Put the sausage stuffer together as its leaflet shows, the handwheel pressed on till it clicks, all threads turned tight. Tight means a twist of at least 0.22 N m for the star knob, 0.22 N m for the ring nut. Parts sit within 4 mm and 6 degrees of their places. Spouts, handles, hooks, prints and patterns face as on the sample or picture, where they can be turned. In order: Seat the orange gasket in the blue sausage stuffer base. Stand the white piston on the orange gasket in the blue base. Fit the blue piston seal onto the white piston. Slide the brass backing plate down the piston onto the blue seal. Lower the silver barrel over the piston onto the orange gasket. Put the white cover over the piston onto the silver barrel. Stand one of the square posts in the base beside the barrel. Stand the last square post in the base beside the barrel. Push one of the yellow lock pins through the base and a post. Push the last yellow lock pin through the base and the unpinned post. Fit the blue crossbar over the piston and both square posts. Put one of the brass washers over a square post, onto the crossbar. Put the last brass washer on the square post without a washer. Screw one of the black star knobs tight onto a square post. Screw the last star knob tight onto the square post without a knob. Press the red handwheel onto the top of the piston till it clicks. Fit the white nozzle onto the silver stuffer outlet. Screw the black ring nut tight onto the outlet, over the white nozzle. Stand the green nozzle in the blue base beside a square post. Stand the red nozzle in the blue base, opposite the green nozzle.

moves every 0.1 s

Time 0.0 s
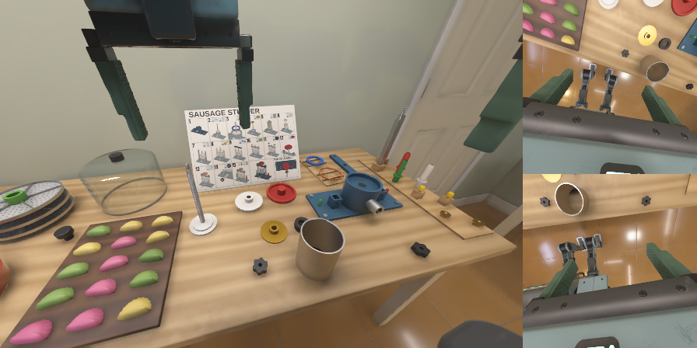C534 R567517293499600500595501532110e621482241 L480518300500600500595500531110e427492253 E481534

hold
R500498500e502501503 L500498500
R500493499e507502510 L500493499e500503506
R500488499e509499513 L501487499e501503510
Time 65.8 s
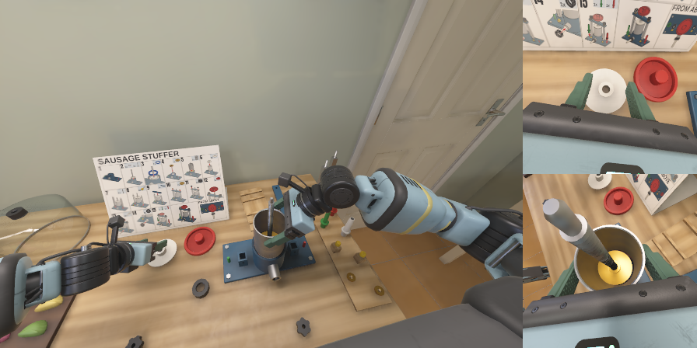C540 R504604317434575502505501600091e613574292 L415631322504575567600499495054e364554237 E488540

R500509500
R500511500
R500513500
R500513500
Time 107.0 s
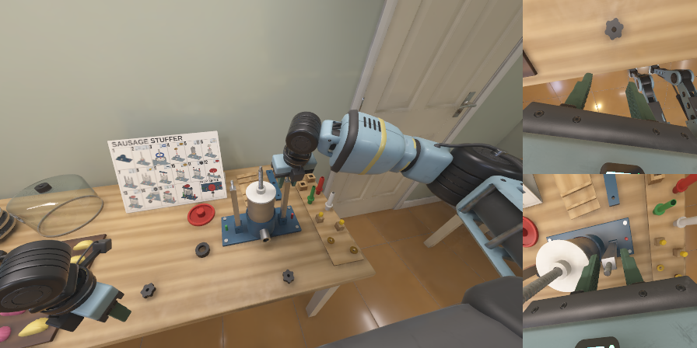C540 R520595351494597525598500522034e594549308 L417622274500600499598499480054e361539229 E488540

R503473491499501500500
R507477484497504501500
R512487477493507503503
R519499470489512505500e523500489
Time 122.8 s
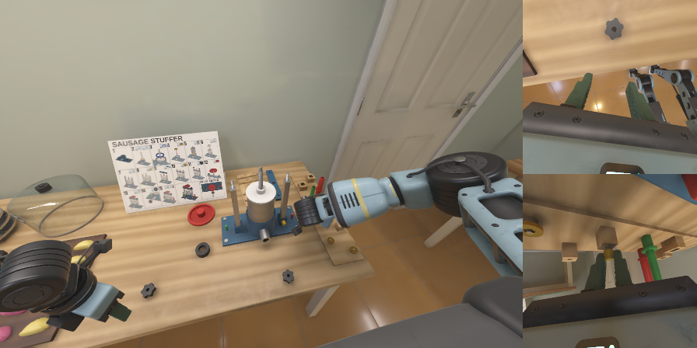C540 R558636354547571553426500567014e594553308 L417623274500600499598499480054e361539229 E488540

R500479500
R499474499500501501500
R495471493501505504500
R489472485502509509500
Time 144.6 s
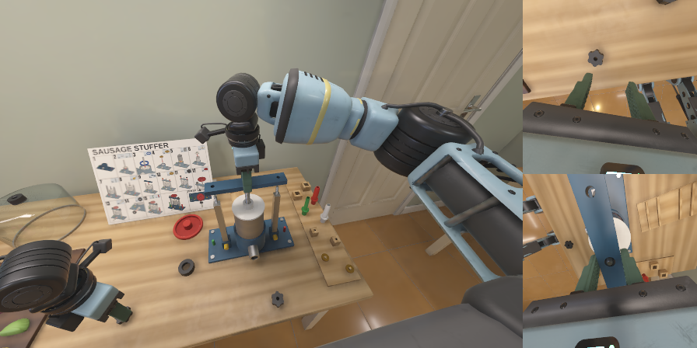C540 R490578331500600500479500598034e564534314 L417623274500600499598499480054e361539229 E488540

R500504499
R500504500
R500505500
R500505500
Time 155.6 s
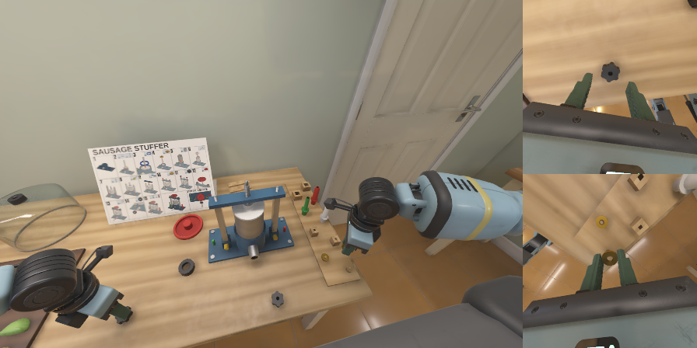C540 R561622314501600499540501592023e629552282 L409635277501600500598499480054e360546228 E488540

R475454525
R475454524500502500500
R475455524500502500500
R475455524500502500500
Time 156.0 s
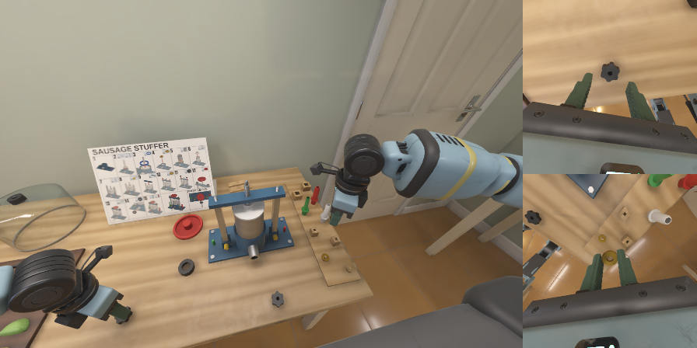C540 R550601325501600499542501591023e620545293 L409635277501600500598499480054e360546227 E488540

R475455525500502500500
R474455525500502500500e470479521
R473458523500502500500e469478519
R469463522501502500500
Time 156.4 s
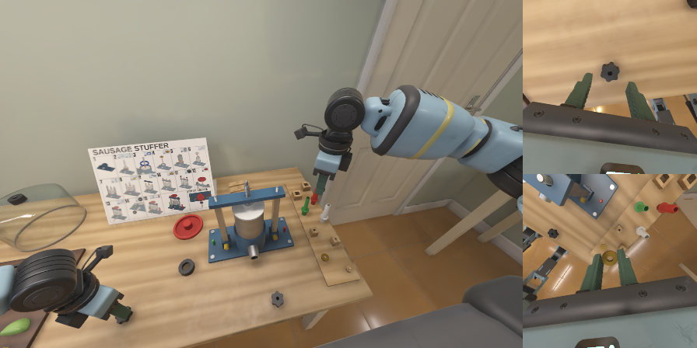C540 R539582335501600499545501589023e607537302 L409635277501600500598499480054e360546228 E488540

R465470520500502499500
R459476519500502500500
R455484517501502500500
R451491514501502500500
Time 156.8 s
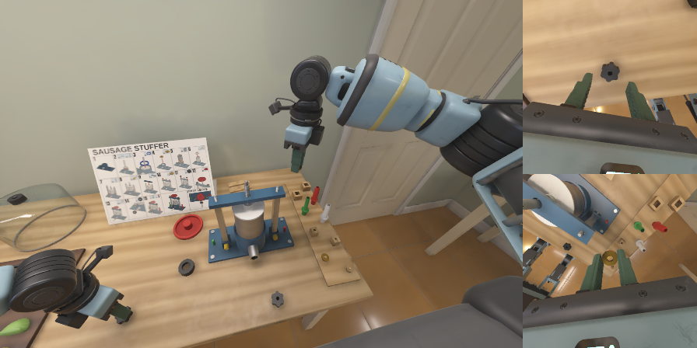C540 R522571344501600499548501588023e588531310 L409635277501600500598499480054e360546228 E488540

R447496512501502500500e449492510
R446501507e449495507
R447503501501502500500e452496503
R450505492500502501500
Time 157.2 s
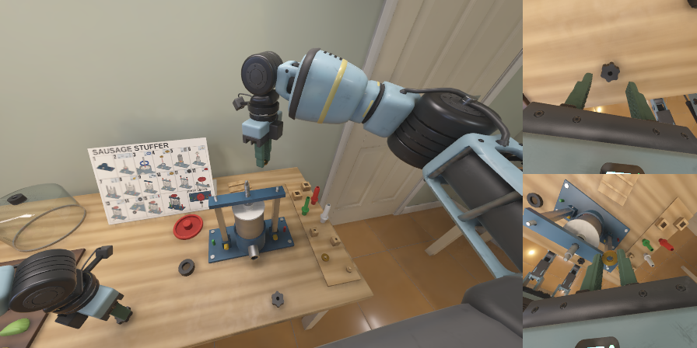C540 R498571346502600499550500586023e565529313 L409635277501600500598499480054e360546227 E488540

R453507483500502501500
R456510473500502500500
R459511467500502500500
R462513465500502500500e475503496
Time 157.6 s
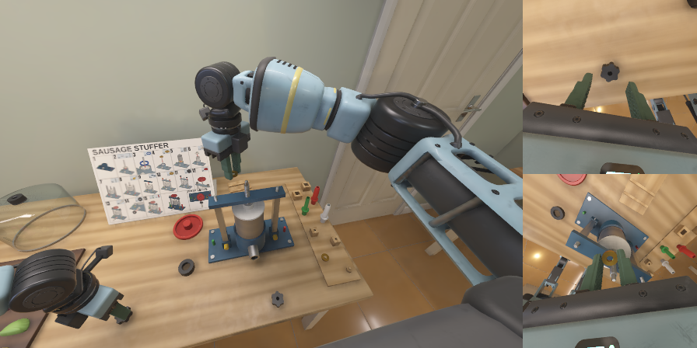C540 R479575336501600499553500585023e551531312 L409635277501600500598499480054e360546227 E488540

R467514469
R480514480
R493513492
R499507499500500501500
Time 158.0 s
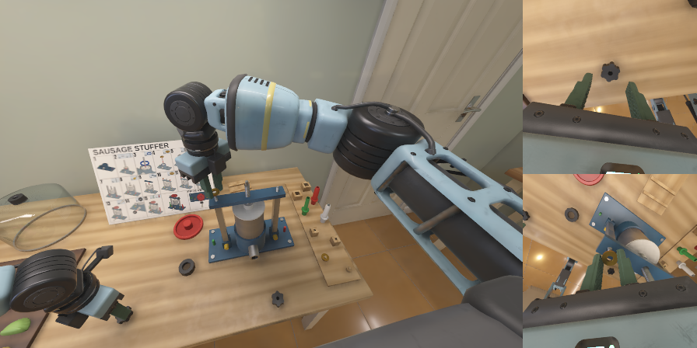C540 R470581327502600499554500584023e544533311 L409635277501600500598499480054e360546228 E488540

hold
R500500500
hold
hold
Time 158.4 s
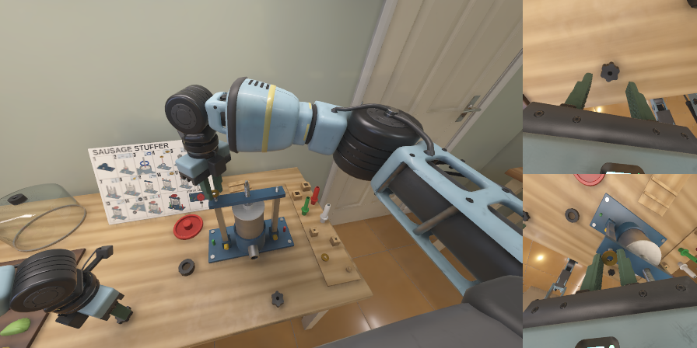C540 R469581327501600499554500584023e544533311 L409635277501600500598499480054e360546228 E488540

R501502501
R500504501
R500506500
R500505500
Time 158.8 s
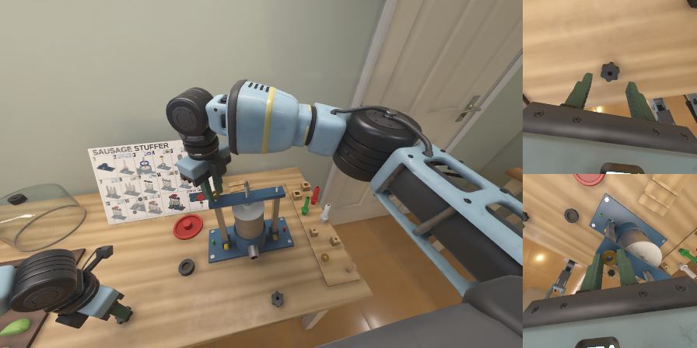C540 R469583327501600499554500584023e544534312 L409635277501600500598499480054e360546228 E488540

R500505500
R500506500
R500506500
R500506500
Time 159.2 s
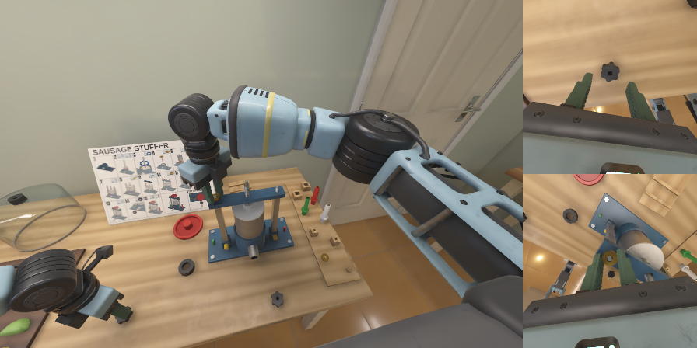C540 R469585327501600499554500584023e544536312 L409635277501600500598499480054e360546228 E488540

R500505500
R500505500
R500505500
R500505500
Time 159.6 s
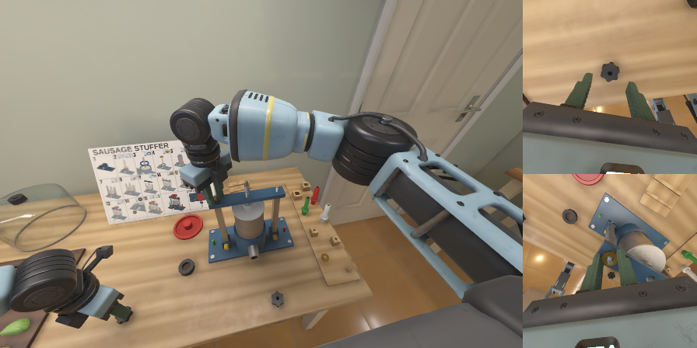C540 R469587327501600499554500584023e544537312 L409635277501600500598499480054e360546228 E488540

R500500500
hold
hold
hold
hold
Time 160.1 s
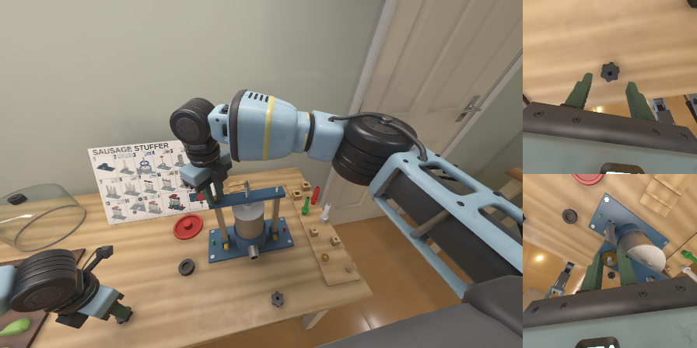C540 R469587327501600499554500584023e544537312 L409635277501600500598499480054e360546228 E488540

hold
R500500500500500500516
hold
hold
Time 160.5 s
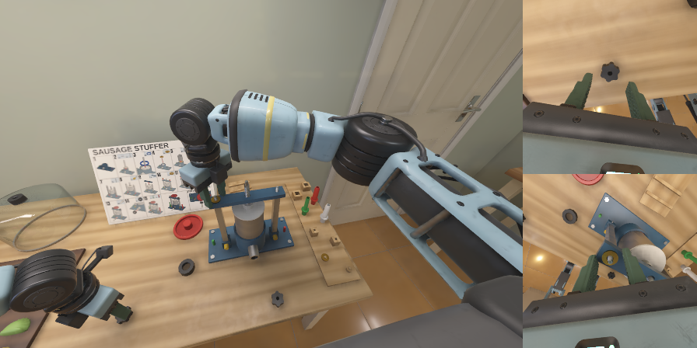C540 R469587327501600499554500584039e544537312 L409635277501600500598499480054e360546228 E488540

hold
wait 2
R500492500
R501483498501501500500
R503475487501502500500
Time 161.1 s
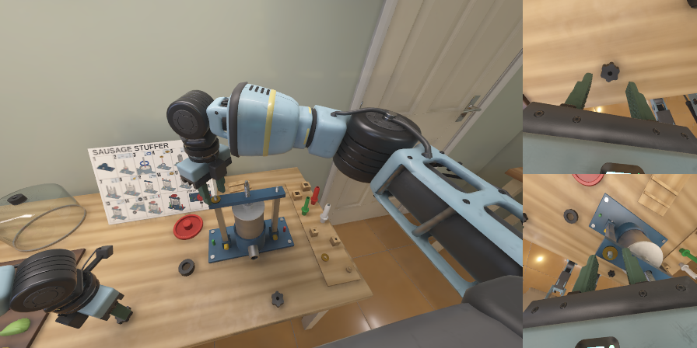C540 R470582326501600500555499584039e545535312 L409635277501600500598499480054e360546228 E488540

R507472475500503500506
R516475467500505500500
R527481465499507500500e528486502
R542490474499508500500
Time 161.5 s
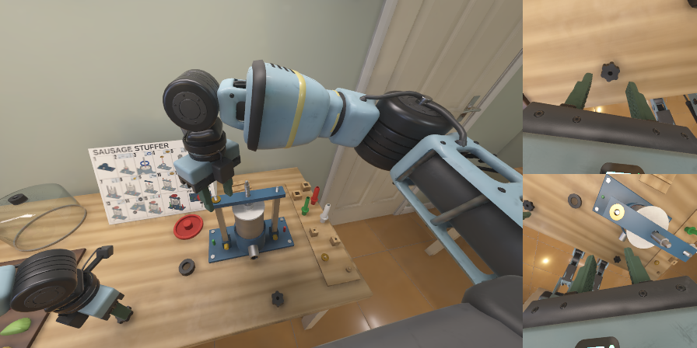C540 R479573313501600500561499579045e553529313 L409635278501600500598499480054e360546228 E488540

R554496485499507500500
R560501490499507499500
R560501492499507499500
R559503492499507500500
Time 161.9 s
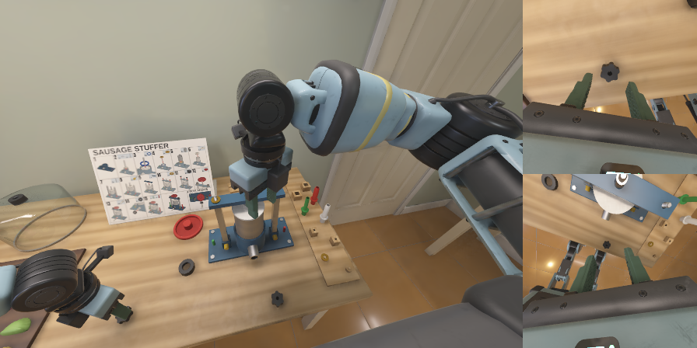C540 R504572308501600500569499572045e576530312 L409635278501600500598499480054e360546228 E488540

R558506493500507500500e558504486
R554513495500507499500
R548519498499507499500
R541526500499507500500
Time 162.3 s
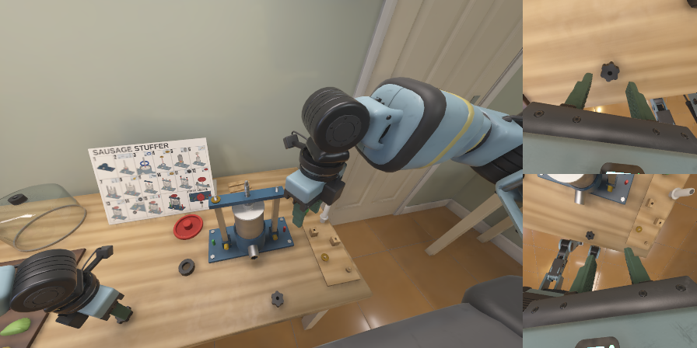C540 R526579307501600500577499564045e600534305 L409635277501600500598499480054e360546228 E488540

R537532502499506500500
R532540505500506499500
R527547507500506499500
R523551508500505500500e522521484
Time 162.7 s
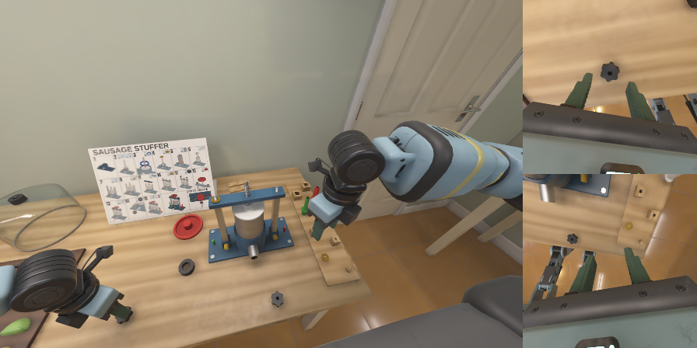C540 R539597309501600499582499557045e614543298 L409635277501600500598499480054e360546228 E488540

R521555510500505500500e517520486
R520556510500505500500e512521488
R520556510500505500500e511521488
R519552510501505500500e508519490
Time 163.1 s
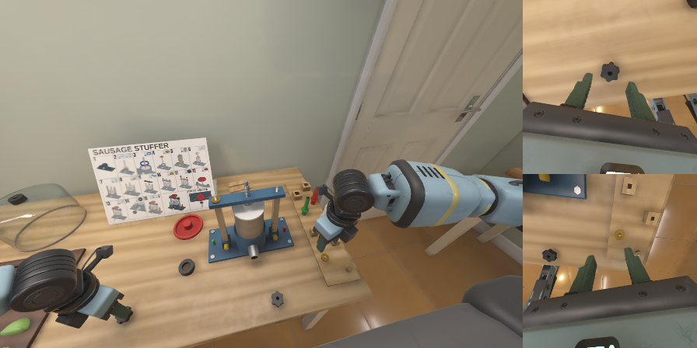C540 R548621313501600499586500550045e620552292 L409635277501600500598499480054e360546228 E488540

R517548508501505500500e505516492
R512535506
R507520504500502500500
R503510502
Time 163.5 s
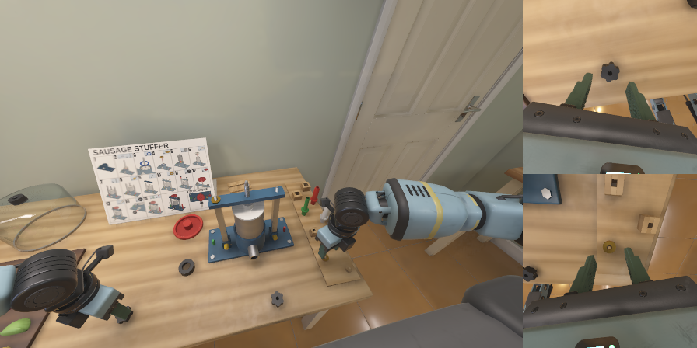C540 R553635315501600499589499546045e622558290 L409635277501600500598499480054e360546228 E488540

hold
R500500500
hold
hold
R499506500
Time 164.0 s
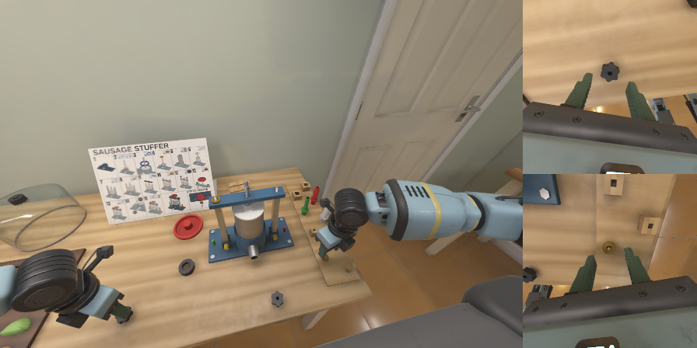C540 R553635315501600499589499546045e622558290 L409635277501600500598499480054e360546228 E488540

R499513500
R499518499
R500519499
R500516500
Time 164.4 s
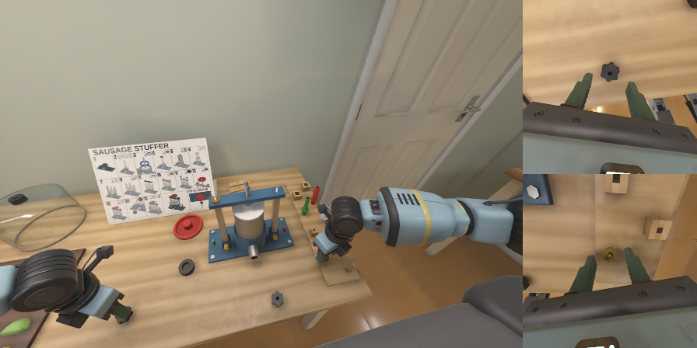C540 R553643315501600499589499546045e620561290 L409635277501600500598499480054e360546228 E488540

R500511500
hold
R500501500
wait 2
R500500500500500500472
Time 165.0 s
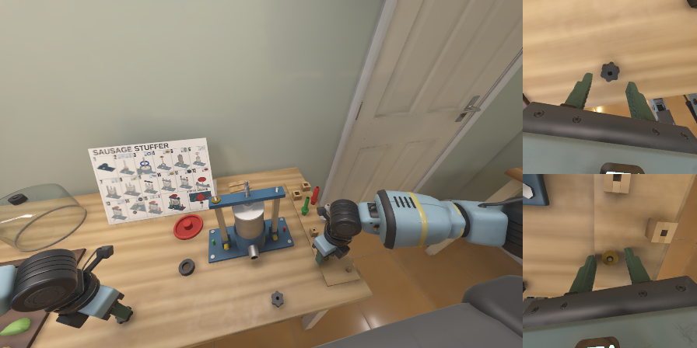C540 R553645315501600499589500546045e620563290 L409635277501600500598499480054e360546228 E488540

hold
hold
hold
hold
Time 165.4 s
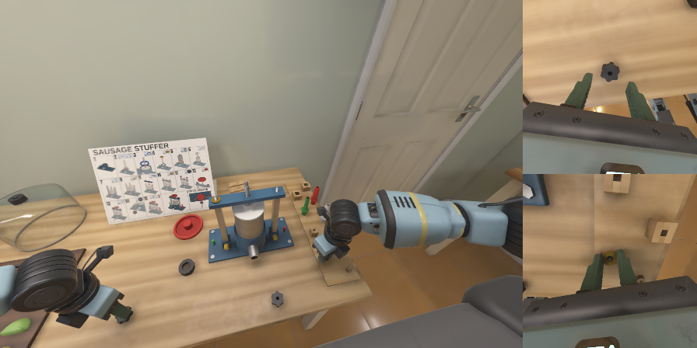C540 R553645315501600499589500546023e620563290 L409635277501600500598499480054e360546228 E488540

hold
R500500500500500500494
hold
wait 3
R500490500
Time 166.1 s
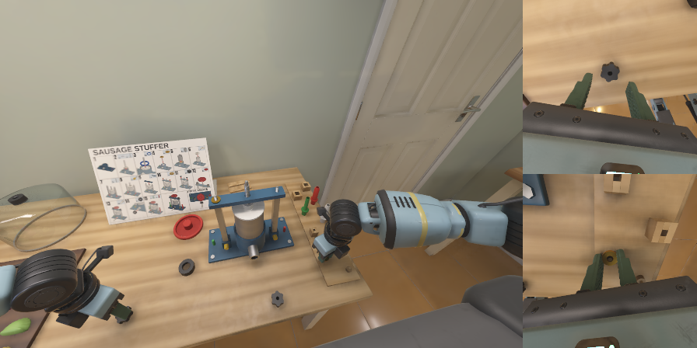C540 R553645315501600499589500546022e620563290 L409635277501600500598499480054e360546228 E488540

R500477500
R499462501
R497450502e506479500
R496443502500500500500e504475501
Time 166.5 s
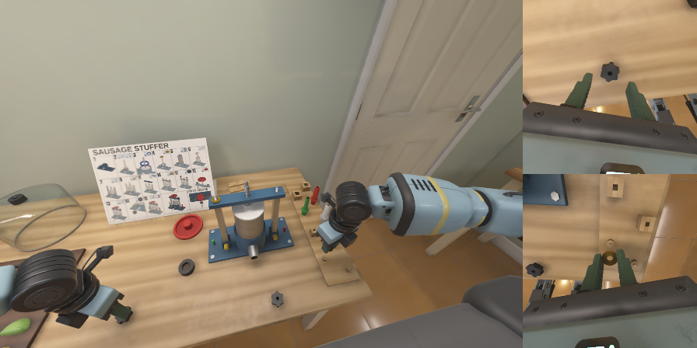C540 R552626316501600500589500546022e622556290 L409635277501600500598499480054e360546228 E488540

R495441502e502477502
R495440503e500478503
R495442502e498479504
R493442503e495478506
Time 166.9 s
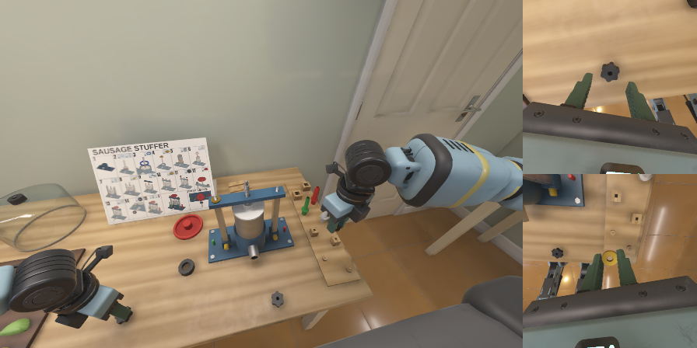C540 R550600316501600500589499547022e622546290 L409635277501600500598499480054e360546227 E488540

R491445504e492480508
R485452508e485481513
R478461512e477482518
R468473516
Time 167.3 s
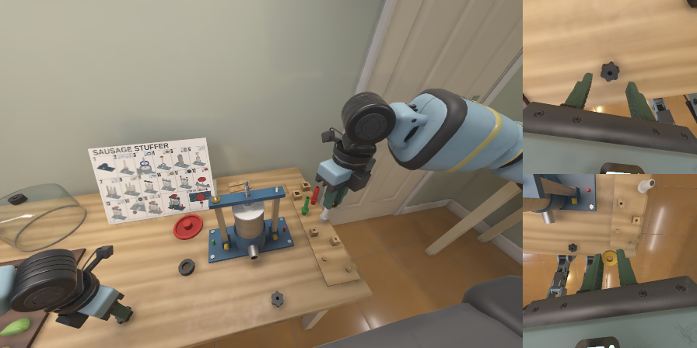C540 R542581321501600499589499546022e616538296 L409635277501600500598499480054e360546228 E488540

R460483520
R453493524
R449498526
R449501526
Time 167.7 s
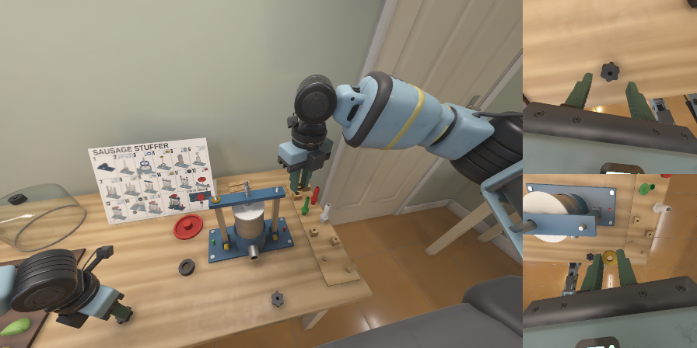C540 R521578331502600499589499546022e596535307 L409635277501600500598499480054e360546228 E488540

R454503523501501501500e455496515
R472508514
R490511506
R500509501
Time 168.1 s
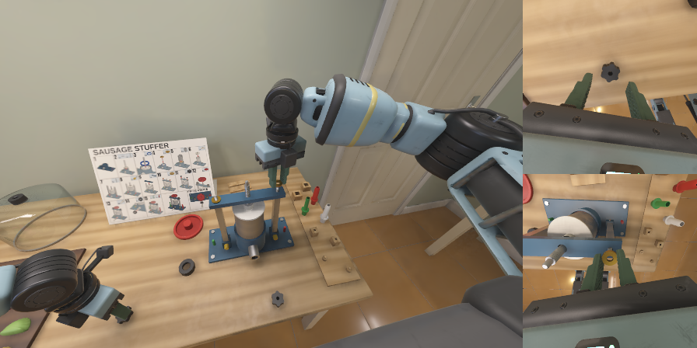C540 R511581336501600499589500546022e583535312 L409635277501600500598499480054e360546228 E488540

hold
hold
hold
R500501500
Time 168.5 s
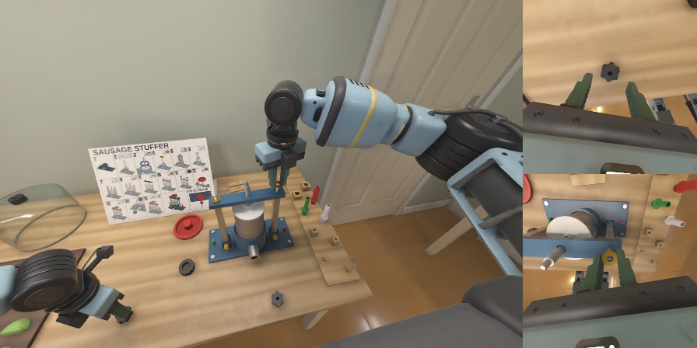C540 R511581336501600500589500546022e584536312 L409635277501600500598499480054e360546228 E488540

R500503500500500499500
R499504500
R499505500
R500505500
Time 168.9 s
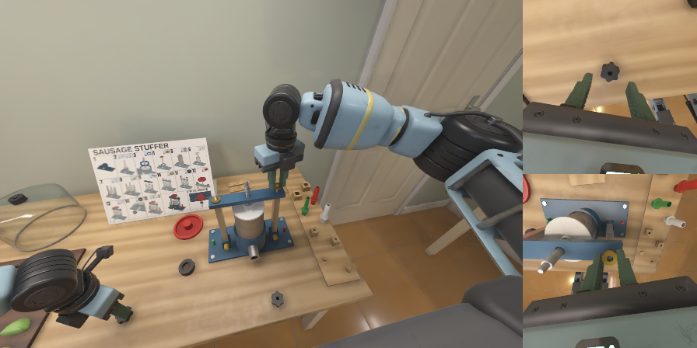C540 R511583336502600500589499546022e583536312 L409635277501600500598499480054e360546228 E488540

R500505500
R500505500
R500505500
R500504500
